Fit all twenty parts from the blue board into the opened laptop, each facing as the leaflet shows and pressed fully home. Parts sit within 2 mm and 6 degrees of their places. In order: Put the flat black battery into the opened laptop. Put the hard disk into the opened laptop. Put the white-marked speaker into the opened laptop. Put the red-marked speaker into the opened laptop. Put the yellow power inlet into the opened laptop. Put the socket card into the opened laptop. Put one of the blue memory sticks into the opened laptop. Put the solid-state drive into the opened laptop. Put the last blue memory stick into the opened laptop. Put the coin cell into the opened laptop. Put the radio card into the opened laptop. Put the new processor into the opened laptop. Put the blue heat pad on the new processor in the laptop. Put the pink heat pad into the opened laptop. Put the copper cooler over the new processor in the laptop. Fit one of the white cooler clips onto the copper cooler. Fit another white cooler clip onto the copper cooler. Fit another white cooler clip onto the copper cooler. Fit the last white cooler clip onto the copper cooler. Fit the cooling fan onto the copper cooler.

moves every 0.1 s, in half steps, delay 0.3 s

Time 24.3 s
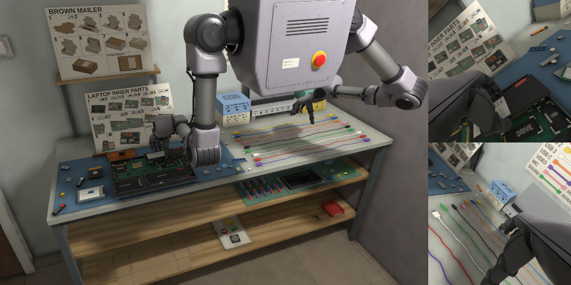C531 R608660577500600500440500580096t515488623i526605624m505606625r484606622l460602603e668595492 L447687532501600501539500408049t515485624i523422625m505422626r486422621l467428609e497625438

L512512453
L506514476
hold
hold
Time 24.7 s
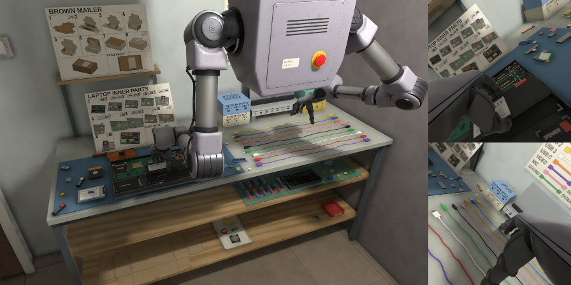C531 R608660577500600500440500580096t515488623i526605624m505606625r484606622l460602603e668595492 L452688513502600501536500407049t515485624i523422625m505422626r486422621l467428609e498620421

hold
Lt503471493
hold
hold
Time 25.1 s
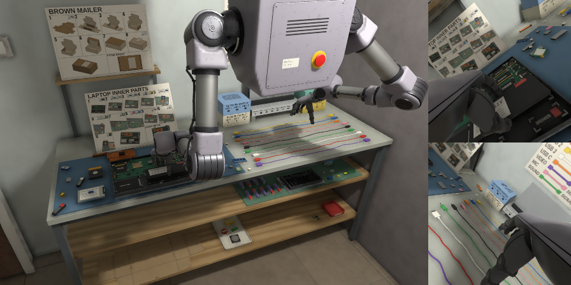C531 R608660577500600500440500580096t515488623i526605624m505606625r484606622l460602603e668595492 L453690511502600501536500407049t515485624i523422625m505422626r486422621l467428609e498620421

hold
L500504500
L499508502
L499510502497500501500
L499512502
L500512500
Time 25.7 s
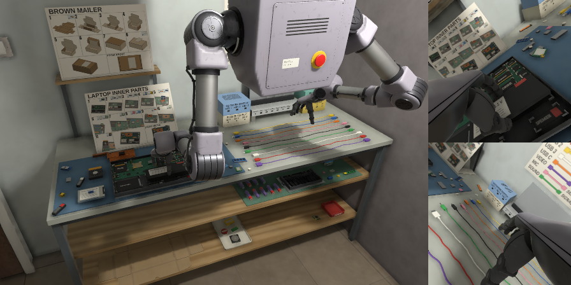C531 R608660577500600500440500580096t515488623i526605624m505606625r484606622l460602603e668595492 L453691511502600501536500407049t515485624i523422625m505422626r486422621l467428609e498620421

L500508500
L500508500
L500508500
L500506500
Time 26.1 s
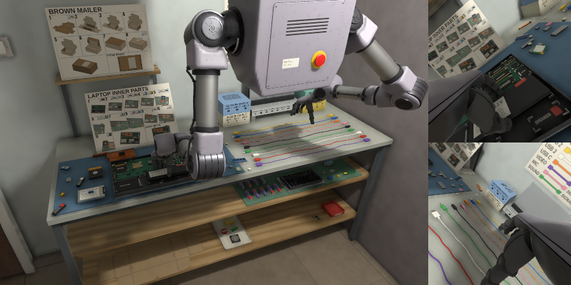C531 R608660577500600500440500580096t515488623i526605624m505606625r484606622l460602603e668595492 L452693512502600500536499407049t515485624i523422625m505422626r486422621l467428609e499621423

hold
L500504500
hold
L500502500
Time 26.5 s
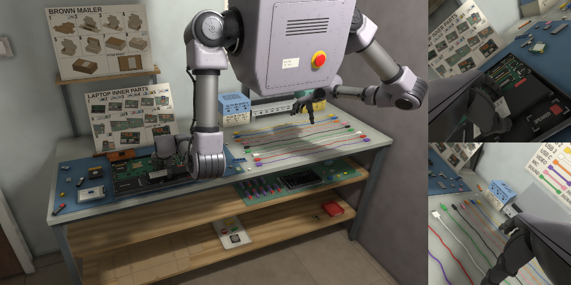C531 R608660577500600500440500580096t515488623i526605624m505606625r484606622l460602603e668595492 L452694512502600500536499407049t515485624i523422625m505422626r486422621l467428609e499621423

L500498500
L500494500
L500492500
hold
hold
